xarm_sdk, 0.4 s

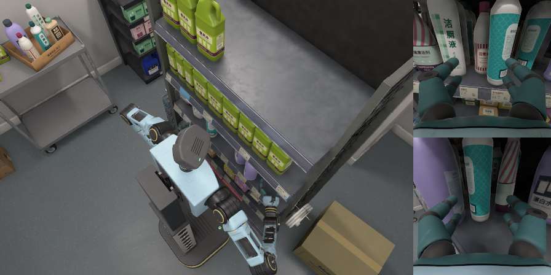R 411 -212 95, 70 72 0, 72 -70 -1, 82, tips 19 -49 131, 19 49 131, -19 49 131, -19 -49 131. L 285 304 103, 99 13 -1, 13 -99 0, 78, tips 19 47 131, 19 -47 132, -19 -47 131, -19 48 131. Base. Camera -173 -464 1655, 28 39 -88, 78 -63 -3
right.set_servo_cartesian([410.6, -211.7, 95.0, -121.5, -89.7, -12.8])
right.set_gripper_position(623)
right.move_thumb(18.6, -49.1, 131.1)
right.move_index(18.6, 48.9, 131.2)
right.move_middle(-18.6, 49.3, 130.6)
right.move_ring(-18.6, -49.0, 131.2)
left.set_servo_cartesian([284.7, 304.3, 103.4, 163.9, -89.7, 23.5])
left.set_gripper_position(595)
left.move_thumb(18.6, 47.1, 131.2)
left.move_index(18.6, -47.3, 131.5)
left.move_middle(-18.6, -47.0, 131.3)
left.move_ring(-18.6, 47.7, 131.1)
base.move(0.0, 0.0, 0.0)

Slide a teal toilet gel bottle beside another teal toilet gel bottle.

right.set_servo_cartesian([460.7, -161.5, 95.6, -133.8, -89.7, 0.1])
right.set_gripper_position(624)
right.move_thumb(18.6, -49.1, 131.9)
right.move_index(18.6, 49.7, 131.2)
right.move_middle(-18.6, 49.4, 130.5)
right.move_ring(-18.6, -49.7, 131.2)
left.set_servo_cartesian([285.0, 304.5, 103.3, 159.9, -89.7, 27.6])
left.set_gripper_position(598)
left.move_thumb(18.6, 47.8, 131.1)
left.move_index(18.6, -47.7, 131.5)
left.move_middle(-18.6, -47.0, 131.2)
left.move_ring(-18.6, 47.3, 131.2)
